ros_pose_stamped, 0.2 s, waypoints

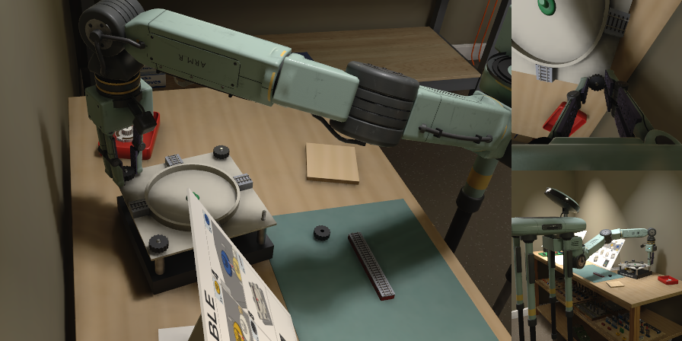R 856 -85 106, 0 0 -100, 91 41 0, 26. Base. Camera 880 662 703, -24 -74 -63, -96 25 7
pose: {position: {x: 0.8562, y: -0.0849, z: 0.1060}, orientation: {x: 0.542, y: 0.840, z: 0.000, w: 0.001}}
gripper: {position: 0.0263}
base: {forward: 0.0000, left: 0.0000, turn_left: 0.000}

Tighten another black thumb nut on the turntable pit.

pose: {position: {x: 0.8559, y: -0.0839, z: 0.1058}, orientation: {x: 0.639, y: 0.769, z: 0.000, w: 0.000}}
gripper: {position: 0.0000}
base: {forward: 0.0000, left: -0.0005, turn_left: 0.000}
